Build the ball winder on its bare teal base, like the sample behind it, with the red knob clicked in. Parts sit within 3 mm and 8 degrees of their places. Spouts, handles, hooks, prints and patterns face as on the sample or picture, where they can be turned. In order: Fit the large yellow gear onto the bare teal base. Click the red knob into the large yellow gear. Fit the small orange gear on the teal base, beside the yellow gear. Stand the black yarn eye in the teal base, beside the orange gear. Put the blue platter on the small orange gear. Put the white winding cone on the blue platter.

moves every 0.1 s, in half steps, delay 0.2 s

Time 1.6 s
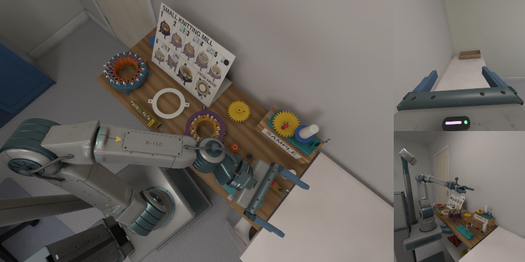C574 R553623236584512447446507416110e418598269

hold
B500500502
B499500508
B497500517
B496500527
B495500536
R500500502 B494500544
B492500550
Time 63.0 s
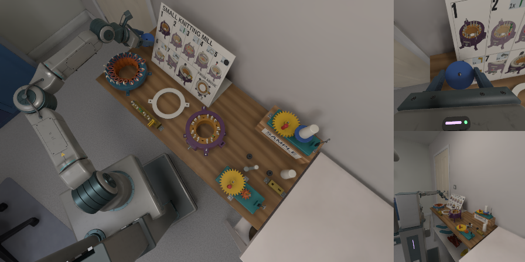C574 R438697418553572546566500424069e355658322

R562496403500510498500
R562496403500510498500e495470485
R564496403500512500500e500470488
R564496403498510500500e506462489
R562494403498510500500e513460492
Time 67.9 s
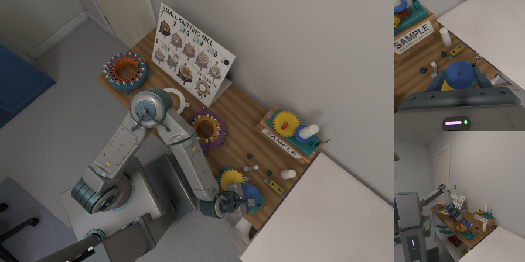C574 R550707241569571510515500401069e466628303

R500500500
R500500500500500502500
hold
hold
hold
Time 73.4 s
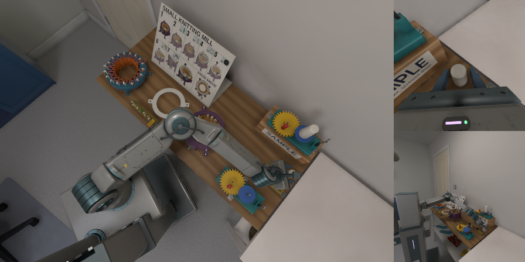C574 R599723262574567507509500400050e483654300

hold
hold
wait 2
R496490499
R487478496
R470458489e480472514
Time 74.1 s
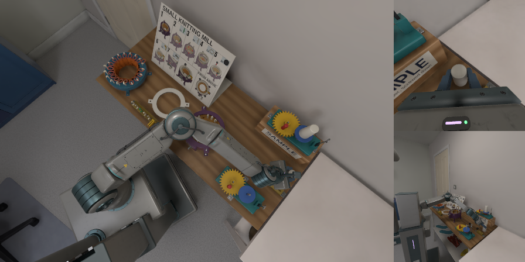C574 R599723262574567507509500400035e483654300

R452446480
R434436473500502500500
R421436468
R414440463
R411444459500502500500
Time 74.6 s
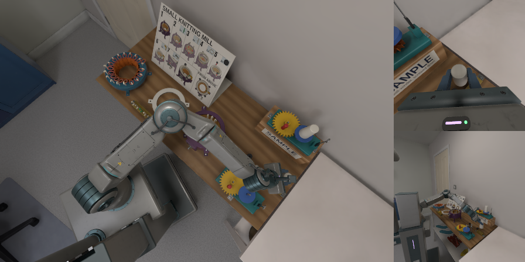C574 R587710258574567506508500400035e477645303

R411446459e452442507
R409450459498502502500e452446505
R409456457498502502500e453448500
R413464459e459452495
R431484466e473468497
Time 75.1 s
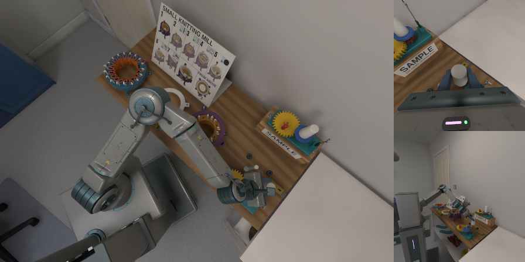C574 R564696248574567505507499400035e465629305

R453502476
R477508488
R493506495
hold
hold
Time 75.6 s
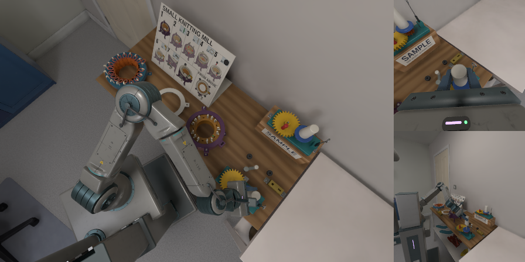C574 R551693241574567505507500400035e459622304

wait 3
R500502500
R500504498
R500508498
R500510500
R498510502
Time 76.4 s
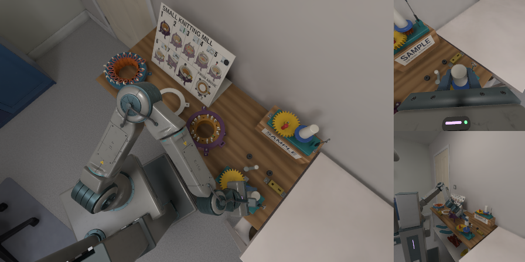C574 R551694241574567504506499400035e459622304

R498512500
R500510500
hold
hold
hold
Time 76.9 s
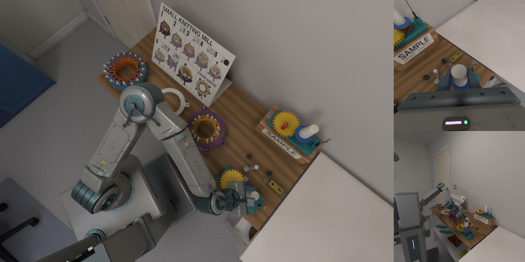C574 R551697241574567504506499400035e460624305

R500512500
R500526500
R500542500
R500550500
R500542498
R500528500500502500515
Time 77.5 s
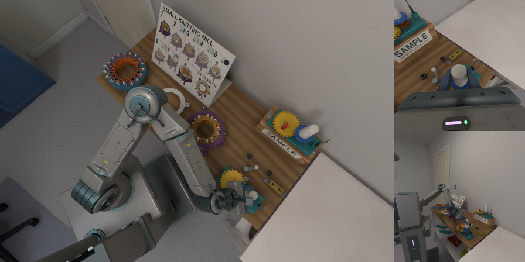C574 R551704241574567504506499400035e463627305

hold
R500504500500500500500
hold
hold
hold
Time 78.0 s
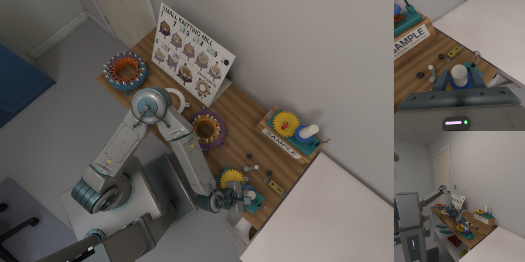C574 R551709241574567504506499400050e465631306

R496490501
R492480499e488490502
R479462498e476474502
R465448498e461458499
R449434497e443444498
R436428497500500500540e431440498
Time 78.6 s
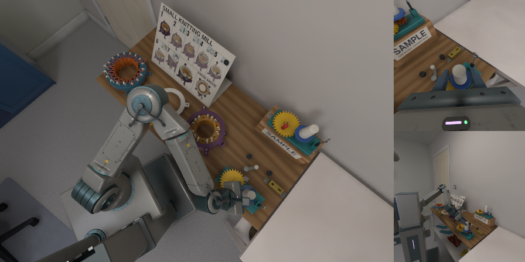C574 R548703241574567504506499400050e463629306

R435428498500500500540e426440497
R438434497500500500540e428448495
R451448497500500500529e440462497
R465462496e457476498
R482478499
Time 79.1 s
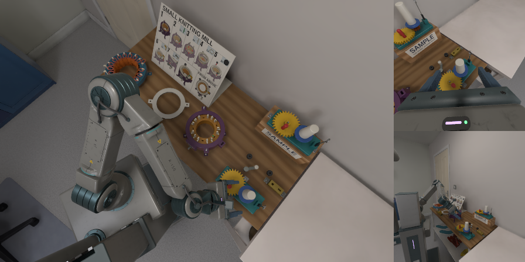C574 R532685240574567504506500400090e446614306

R492490499
hold
hold
hold
hold
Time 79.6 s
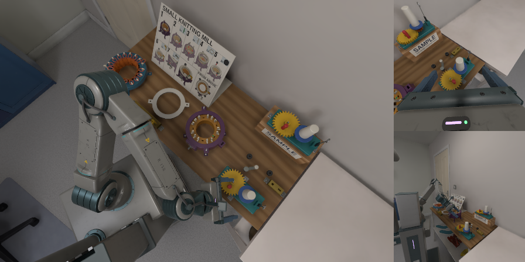C574 R528681240574567504506499400110e439610306

hold
hold
hold
hold
hold
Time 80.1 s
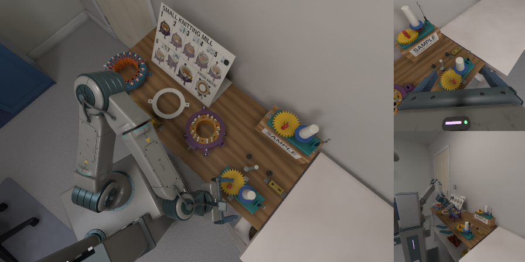C574 R528681240574567504506499400110e439610306

hold
hold
hold
hold
hold
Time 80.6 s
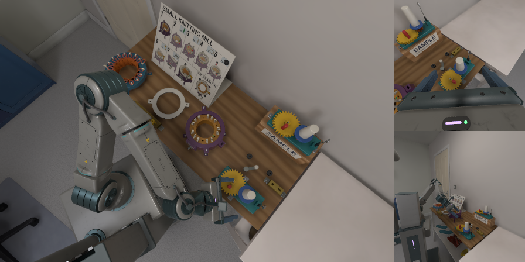C574 R528681240574567504506499400110e439610306

done
